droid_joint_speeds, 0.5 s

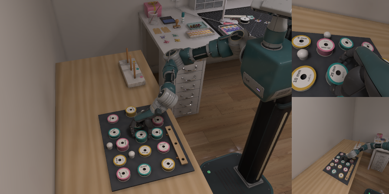R joints 57 38 -73 106 24 -82 106, 590 -82 33, 19 26 -95, 82 -57 1, 53, tips 15 10 125, 24 77 126, 7 78 126, -10 40 66, -21 39 60. Torso joints 656. Base. Camera 825 700 948, -25 -72 -64, -94 34 -3

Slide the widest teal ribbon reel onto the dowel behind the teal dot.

[0.01, 0.01, 0.01, 0.02, 0.02, -0.02, -0.01, 0.64, 0.002, 0.031, -0.005, -0.002, -0.010, -0.002, 0.000, -0.018, -0.004, 0.001, 0.000, -0.010, 0.002, 0.001, -0.009, 0.000, 0.000, 0.000, 0.000]
